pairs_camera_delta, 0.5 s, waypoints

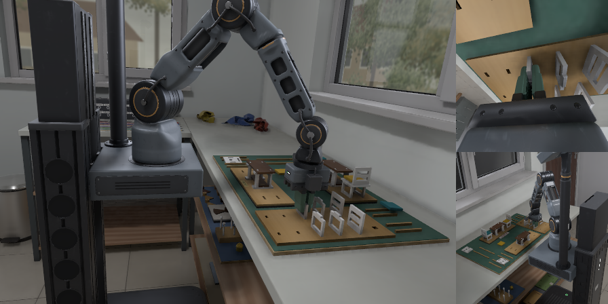R 188 134 806, -6 96 26, 97 0 23, 5. Base. Camera 372, 6 -96 -26

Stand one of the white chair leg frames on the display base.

position x=-2 y=-26 z=+2 rotation rx=-0.1 ry=+0.0 rz=+0.0 grip=-5 | base forward=+0 left=+0 turn_left=+0.0
